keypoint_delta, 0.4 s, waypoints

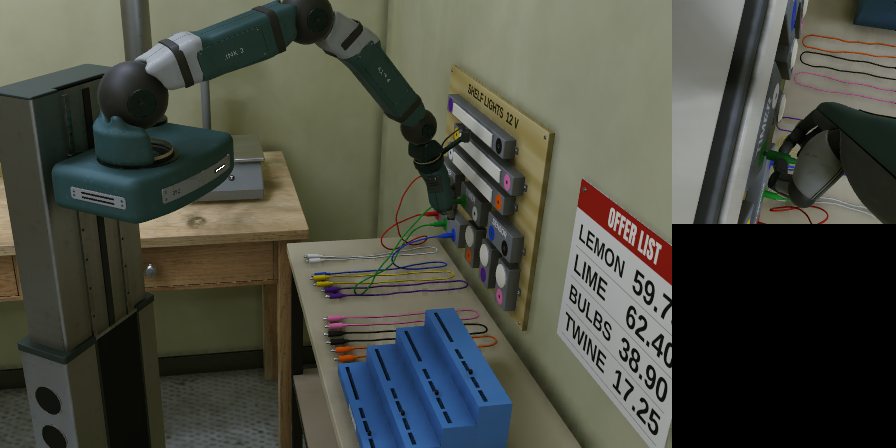R 283 660 1606, 43 57 70, -2 78 -62, 1, tips 17 33 107, 19 53 109, 7 45 63. Base. Camera 854, 1 41 91, 100 -2 0

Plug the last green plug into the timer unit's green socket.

R509499502501504497501497503t505524483i506476480m500500500 B500500500
